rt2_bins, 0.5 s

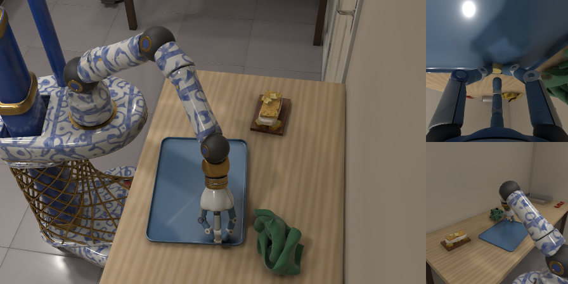R 461 -502 24, 0 -54 -84, 85 -44 28, 18, tips 0 -18 146, 15 10 147, -14 8 146. Base. Camera 466 -1212 1274, -1 64 -77, 100 -3 -3

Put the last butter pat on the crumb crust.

0 128 129 139 128 128 128 225 128 128 128 128 128 128 128 128 128 128 128 128
